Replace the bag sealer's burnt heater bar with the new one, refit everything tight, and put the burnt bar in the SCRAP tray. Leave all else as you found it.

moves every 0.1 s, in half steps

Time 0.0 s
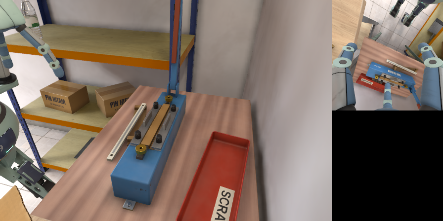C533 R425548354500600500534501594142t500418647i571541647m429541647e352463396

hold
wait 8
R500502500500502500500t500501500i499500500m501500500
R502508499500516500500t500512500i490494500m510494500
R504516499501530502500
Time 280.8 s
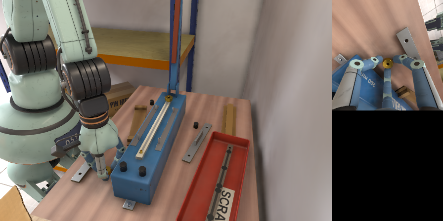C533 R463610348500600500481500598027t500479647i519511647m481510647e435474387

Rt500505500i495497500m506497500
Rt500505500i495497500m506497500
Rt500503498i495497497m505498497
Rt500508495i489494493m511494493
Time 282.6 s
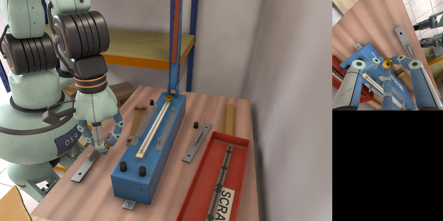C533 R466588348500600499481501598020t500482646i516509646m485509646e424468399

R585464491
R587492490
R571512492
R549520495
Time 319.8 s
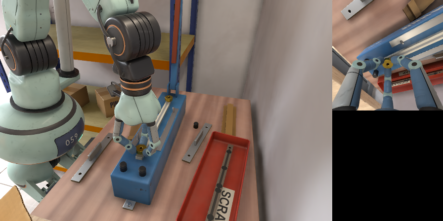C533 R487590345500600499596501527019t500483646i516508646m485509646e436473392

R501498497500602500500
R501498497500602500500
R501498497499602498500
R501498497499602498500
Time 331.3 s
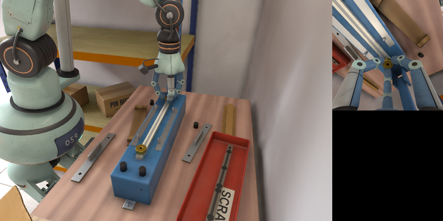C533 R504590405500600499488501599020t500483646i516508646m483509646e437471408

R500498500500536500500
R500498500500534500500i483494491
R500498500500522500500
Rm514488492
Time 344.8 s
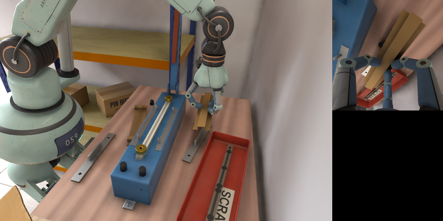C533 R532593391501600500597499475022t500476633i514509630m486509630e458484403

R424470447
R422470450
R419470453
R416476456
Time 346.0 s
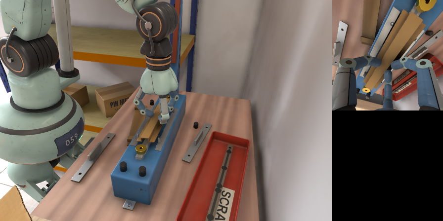C533 R497589375500600499596500473022t500476633i513510630m487510630e435471401

R499510498501502502500
R499518496500504500500
R499516498498504501500
R500508500
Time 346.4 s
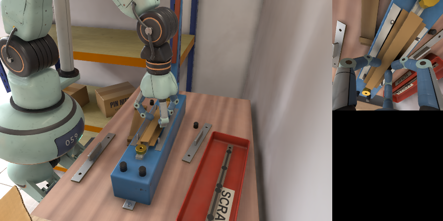C533 R497592374500600499596500471022t500476632i513510630m487510630e436472401

R500508500
R502510499498500501500
R502510499
R502510499498500501500
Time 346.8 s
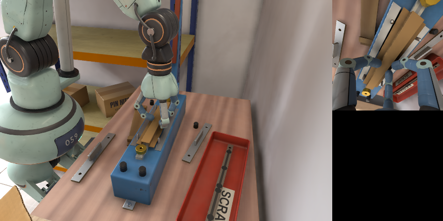C533 R497593374499600498596500471022t500477630i513511630m487511630e437472401

R502510499
hold
hold
hold
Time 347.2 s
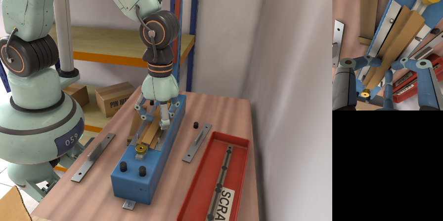C533 R497594374499600497596501471022t500476632i513510630m487511630e438472400

R500494500
R500486500
R500488500
hold
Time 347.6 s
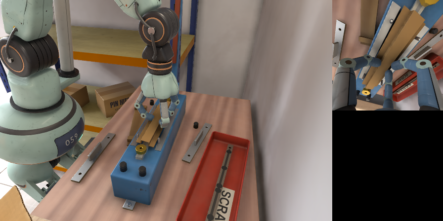C533 R497592374499600497596500471022t500476632i513510630m487510630e437472401

hold
hold
R501504502
R499508503t500505498i500495499m501495498
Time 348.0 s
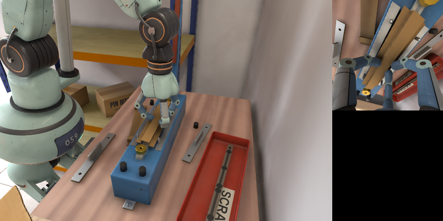C533 R497592374499600497596500471022t500476632i513510630m487510630e437472401

R500510500
R502508499
R502506499
R502506499
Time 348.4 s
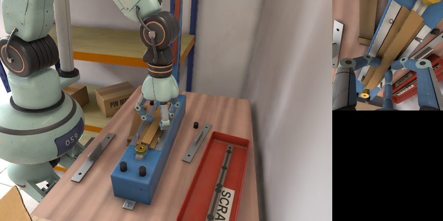C533 R497594374499600497596500471022t500476633i513510630m487510630e438473400

hold
hold
hold
R502490499
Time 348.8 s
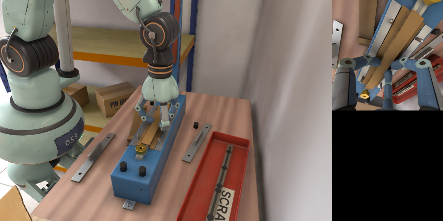C533 R497594374499600497596500471022t500475633i513509630m487510630e439473400

R502482499
R500486500
hold
hold
R498504501
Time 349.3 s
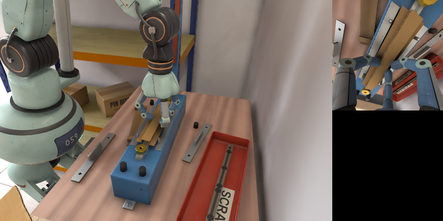C533 R498592374499600497596500471022t500475633i513509630m487510630e437472401

R496508501
R496508501
R500508500
R502508499
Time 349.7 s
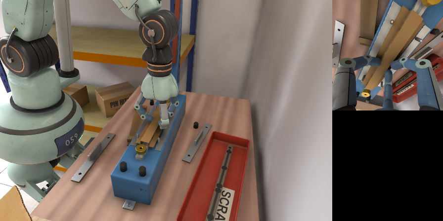C533 R497593374499600497596500471022t500475633i513509630m487510630e438472401

R502506499
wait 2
R500500500
Rm500495499
hold
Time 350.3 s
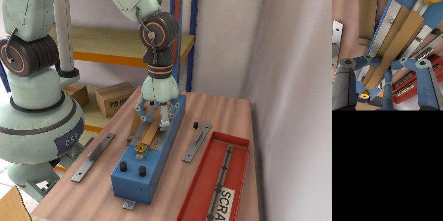C533 R497595374499600497596500471022t500475633i513509630m487509630e438473400

R500504500
R498506501
hold
hold
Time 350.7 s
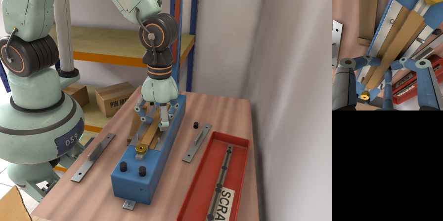C533 R497595374499600497596500471022t500475633i513509630m487509630e439473400

hold
Rt500503499i500498500m500498500
Rt500499500i499500500m501500500
Rt500498500i502501500m498501500
Rt500496499i504502500m496502500
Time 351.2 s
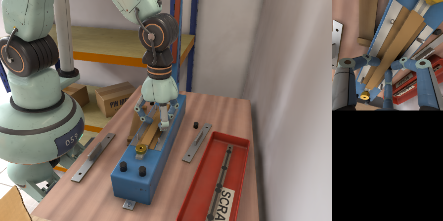C533 R497595374499600497596500471023t500474633i513509630m487510630e439473400

Rt500494499i509504501m490505501
Rt500497500i509504502m491504502
R500498500t500501500i507503502
R498496501
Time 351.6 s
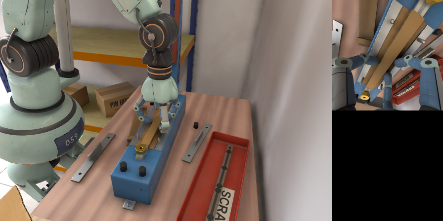C533 R497595374499600497596500471039t500470633i522513631m478514632e439473400

Rt500502500m498500501
Ri501500501
Ri501500501
hold
hold
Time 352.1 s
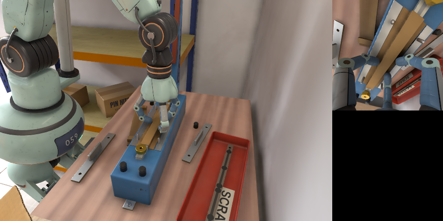C533 R497595375499600497596500471040t500472633i524514633m476514632e438473400

R500480500502500499500
R500460500
R500454500504500499500
R500458500504500499500
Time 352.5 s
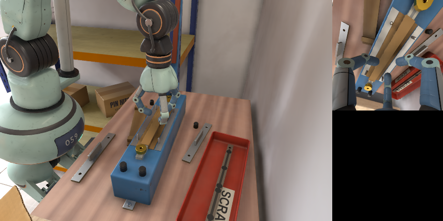C533 R497587375500600499596500471040t500472633i524514633m476514632e434471402

R500474500
hold
hold
hold
Rt500498502i502501502m498501502
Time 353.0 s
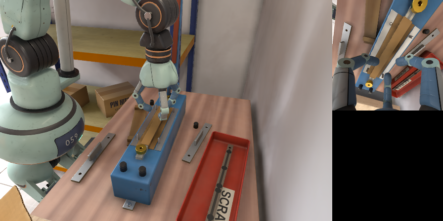C533 R497585375500600500596500471040t500472633i524514633m476514632e433470402

Rt500487510i512507510m488507510
Rt500468515i529516515m471517515
Rt500455511i538522512m462522512
Rt500462503i533519504m467519504
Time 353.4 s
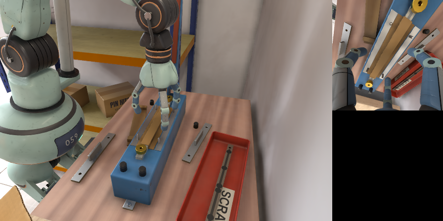C533 R497585375500600500596500471118t500432649i558533649m443533649e433470402

Rt500478498i520512498m480511498
Rm491505498
hold
hold
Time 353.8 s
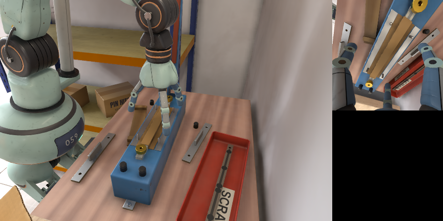C533 R497585375500600500596500471142t500418647i571541647m429541647e433470402

Rt500510501i493496501m507496501
Rt500526506i478487506m522487506
Rt500527505i474485505m525485505
Rt500524502i477486502m523487502
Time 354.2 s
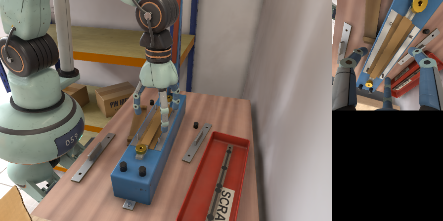C533 R497585375500600500596500471097t500444652i549528652m450528652e433470402

Rt500515499i484490499m516491499
Rt500512498i488493497m512493497
Rt500512496i490494496m511494496
Rt500511496i492496496m509495496
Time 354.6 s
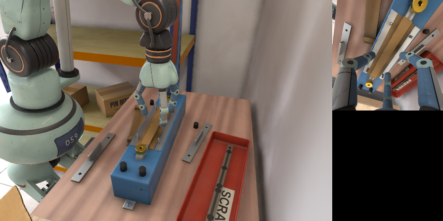C533 R497585375500600500596500471064t500459650i534519649m465520649e433470402

hold
Ri498499499
hold
hold
R482490495t500512500i490494500m510494500
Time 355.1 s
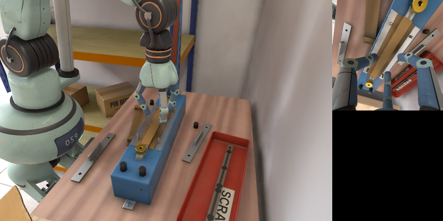C533 R497585374500600500596500471051t500467647i529517646m471517646e433470402

R463480491
R440482484t500513500i490494500m510494500
R422492481t500506500i495497500m504497500
R413498478t500504500i496497500m504498500
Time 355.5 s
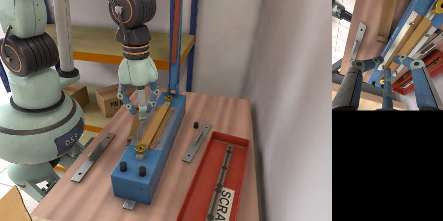C533 R482582371500600500596500471025t500481647i519511647m481511647e423466405

R408500477t500504499i496498499m504498499
R407500478t500512495i486492493m514492493
R408504477t500504498i495497498m505497498
R415522477t500496501i502501502m498501502
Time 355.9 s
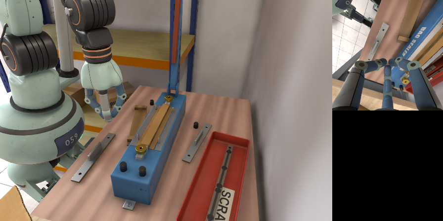C533 R462582366501600500596499471008t500488644i510506643m490506643e413464411

R426542480
R449562487
R475574494
R491568497
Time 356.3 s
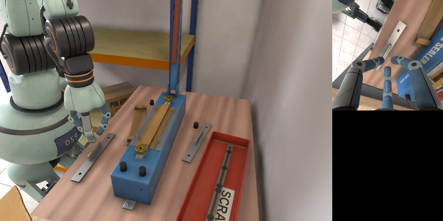C533 R453596364500600500596500471019t500482646i515509647m485509647e417465407

R497552499
R500530500
hold
hold
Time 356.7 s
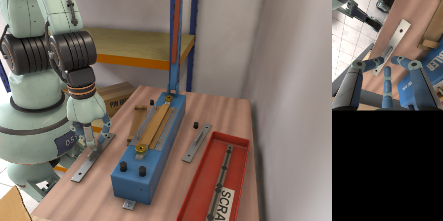C533 R453602364500600500596500471019t500482646i515509647m485509647e422467402

hold
R498516501
R499530503
R501532502
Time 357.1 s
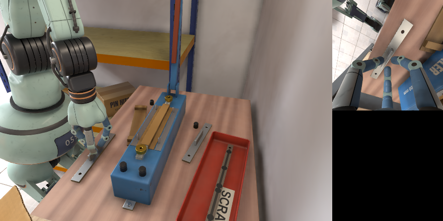C533 R453606364500600500596500471019t500482646i515509647m485509647e424467400

R500524500
R500512500
hold
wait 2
Rt500504500i495497500m504498500
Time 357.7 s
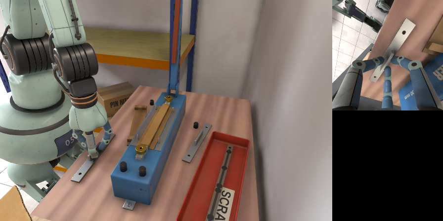C533 R453608364500600500596500471019t500482646i515509647m485509647e427469398

hold
Rt500504500i495497500m505497500
Rt500504501i495497500m505497500
Rt500501500i499499499m505497499
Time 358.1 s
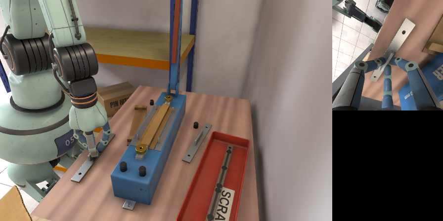C533 R453608364500600500596500471010t500486647i511506647m489507647e427469398

Rt500499499m505497499
Rt500499499m505496499
Rm505497500
Rt500517492i481489488m518489487
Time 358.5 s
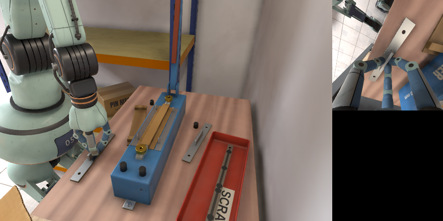C533 R453608364500600500596500471007t500485647i510506646m494504647e427469398

Rt500532479i465480468m533480465
Rt500540466i459476449m539476445
Rt500538468i460477451m539476447
Ri460477451
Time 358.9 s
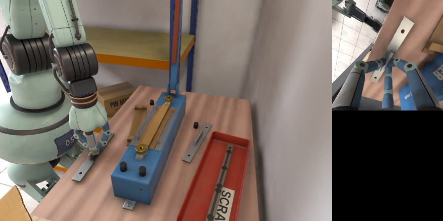C533 R453608364500600500596500471000t500489645i506504644m497504645e427469398

hold
hold
R500492500
R501480502
R505466503
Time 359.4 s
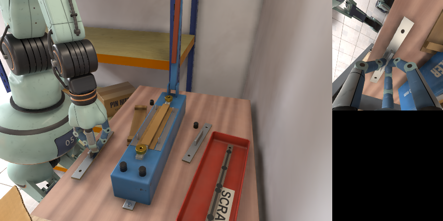C533 R453605365500600500596500471000t500489645i506504644m497504645e425468399

R515456506
R537454515
R561458524500502500500
R575456530
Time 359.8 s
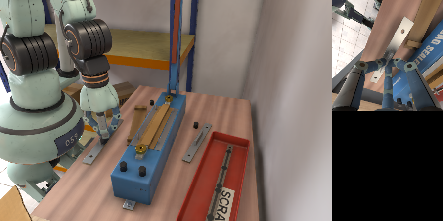C533 R463596368500600499595500470000t500489645i506504644m497504645e421466405

R578454531
R575450536
R569452538
R567460533
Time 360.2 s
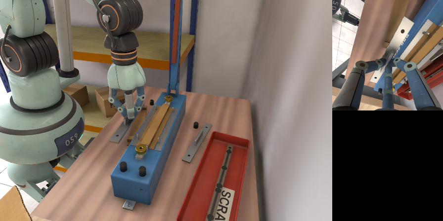C533 R479585376499600499595500470000t500489645i506504644m497504645e420465407

R566472521502502499500
R555488507502504499500
R541500497
R522502495
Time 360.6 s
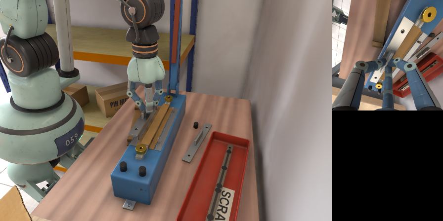C533 R489583377499600500595501468000t500489645i506504644m497504645e426467405

hold
R499500498499500498500
hold
R500498500
R500500500
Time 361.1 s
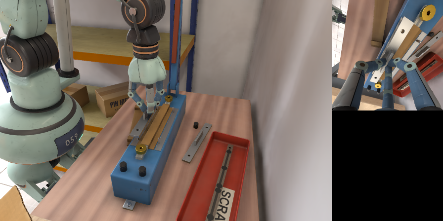C533 R490583377500600500595500468000t500489645i506504644m497504645e426467405

R500506500
R500512500500502500500
R500514500
R500512500
